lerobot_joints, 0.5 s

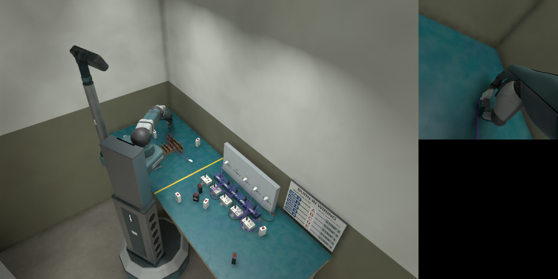R joints -23 94 39 10 0, 728 304 18, 0 0 -100, 92 40 0, 5, tips 16 30 106, 18 58 107, 7 44 66. Torso joints 819. Base. Camera -910 -988 1617, 67 37 -65, 49 -87 1
{"j1.pos": -23.3, "j2.pos": 94.0, "j3.pos": 39.0, "j4.pos": 10.0, "j5.pos": 0.0, "grip.pos": 6, "thumb_x.pos": 16.3, "thumb_y.pos": 30.5, "thumb_z.pos": 106.0, "index_x.pos": 18.4, "index_y.pos": 57.8, "index_z.pos": 107.3, "middle_x.pos": 6.5, "middle_y.pos": 44.2, "middle_z.pos": 65.8, "t1.pos": 818.8, "forward.pos": 0.0, "left.pos": 0.0, "turn_left.pos": 0.0}

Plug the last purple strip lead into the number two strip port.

{"j1.pos": -23.3, "j2.pos": 97.7, "j3.pos": 34.2, "j4.pos": 11.1, "j5.pos": -2.9, "grip.pos": 3, "thumb_x.pos": 17.3, "thumb_y.pos": 31.5, "thumb_z.pos": 105.9, "index_x.pos": 18.7, "index_y.pos": 54.1, "index_z.pos": 105.6, "middle_x.pos": 6.6, "middle_y.pos": 44.2, "middle_z.pos": 66.1, "t1.pos": 818.8, "forward.pos": 0.0, "left.pos": 0.0, "turn_left.pos": 0.0}
